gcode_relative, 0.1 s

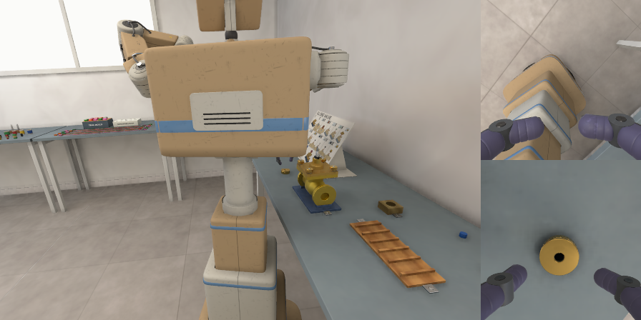R 446 -170 69, 0 0 -100, -66 75 0, 56, tips 0 -37 146, 0 36 147. L 327 251 317, 0 0 -100, 84 -54 0, 25, tips 0 21 130, 0 -20 131. Base. Camera -746 -135 504, 93 16 -34, 15 -99 -5

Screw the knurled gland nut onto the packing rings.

T1 G91 G1 X0.0 Y0.0 Z0.0 A0.0 B0.0 C0.0 S56.8
T2 G91 G1 X0.0 Y0.0 Z0.0 A0.0 B0.0 C0.0 S25.4
